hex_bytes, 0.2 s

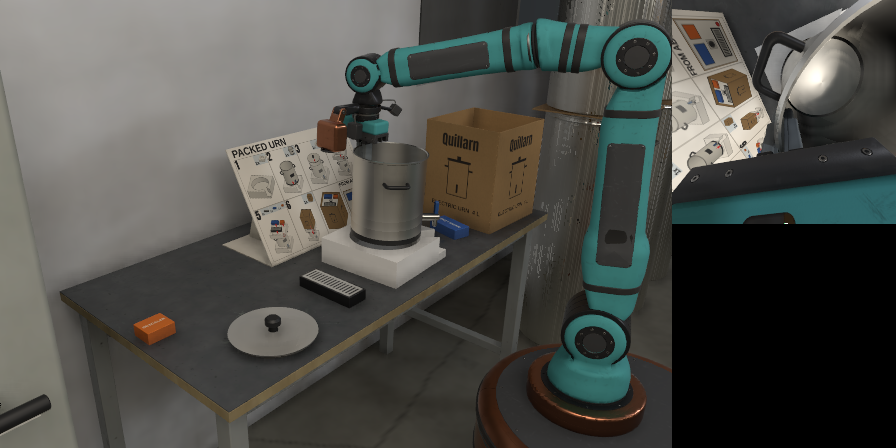R 66 424 1403, -3 100 2, 68 3 -73, 3. Base. Camera 646, 0 38 93, 100 0 0

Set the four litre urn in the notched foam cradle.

7FA7F281F8038147E3FF6800800800
